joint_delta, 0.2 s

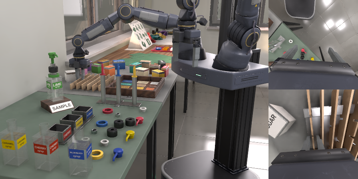R joints 33 67 3 42 -22 61 -68, 578 -511 33, 0 0 -100, -72 70 0, 21. L joints -4 16 -2 109 -23 58 15, 409 237 259, 0 0 -100, 0 100 0, 110. Torso joints 530. Base. Camera 1135 1141 495, -46 -84 -29, -87 49 0

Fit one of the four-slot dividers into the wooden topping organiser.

R500503500496500501500479
